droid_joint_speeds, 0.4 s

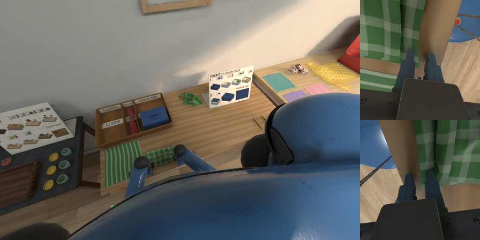R joints -32 -19 106 -1 -86 -55, 284 -93 779, 2 0 -100, 100 -5 2, 18. L joints -25 -19 106 0 -86 -68, 294 117 779, 2 0 -100, -100 5 -2, 19. Torso joints 746. Base. Camera 94 -24 1656, 49 -18 -85, -35 -94 0

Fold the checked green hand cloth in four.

[-0.03, -0.05, 0.23, 0.02, -0.21, 0.03, 0.75, -0.02, -0.05, 0.23, 0.01, -0.22, 0.03, 0.76, 0.000, 0.000, 0.000, 0.000]
